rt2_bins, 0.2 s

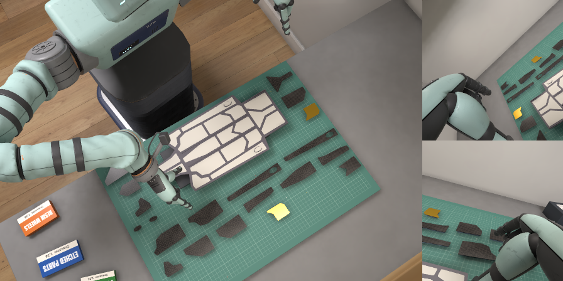R 558 -165 130, 19 46 -87, 92 -39 0, 60, tips 13 -11 103, 13 88 104, 5 36 64. L 425 195 364, 0 0 -100, -100 0 0, 60, tips 13 11 103, 13 -88 104, 5 -36 63. Base. Camera 698 -192 1016, -21 17 -96, 63 77 0

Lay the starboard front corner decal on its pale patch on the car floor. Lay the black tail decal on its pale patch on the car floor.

0 126 123 124 127 127 132 103 128 135 128 128 119 125 128 128 128 129 130 116 123 128 126 103 128 121 128 128 137 125 128 128 128 128 128 128
